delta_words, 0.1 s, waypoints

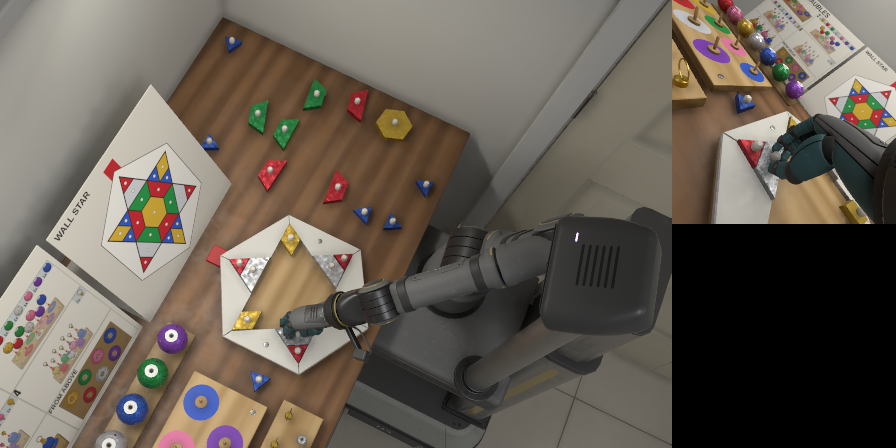R 84 1423 330, -9 99 -7, -99 -8 11, 8, tips 12 28 104, 21 52 106, 5 47 104. Base. Camera 1461, 10 93 36, 99 -11 0

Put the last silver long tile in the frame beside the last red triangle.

R up 3 tipaway 0 open 8t500495500i500505500m500507501
